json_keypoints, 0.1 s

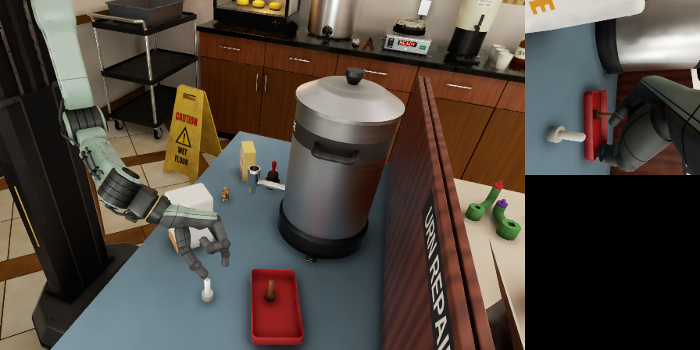R 661 -258 108, 61 -37 -70, 57 82 5, 20, tips 19 29 149, 20 83 150, 8 53 89, -13 49 80. Camera 902 -739 726, -24 79 -56, 94 34 7
{"arm": {"points": [587.8, -213.3, 192.4, 649.2, -274.1, 106.8, 671.8, -241.2, 109.0], "thumb": [19.1, 29.1, 148.5], "index": [20.2, 83.4, 150.1], "middle": [8.4, 52.8, 89.0], "ring": [-13.5, 48.7, 79.8]}}

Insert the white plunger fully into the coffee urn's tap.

{"arm": {"points": [575.3, -217.6, 184.2, 636.7, -278.7, 98.8, 659.3, -246.3, 101.0], "thumb": [19.2, 28.9, 148.5], "index": [20.1, 83.4, 150.0], "middle": [8.3, 52.9, 89.1], "ring": [-13.4, 48.7, 79.9]}}
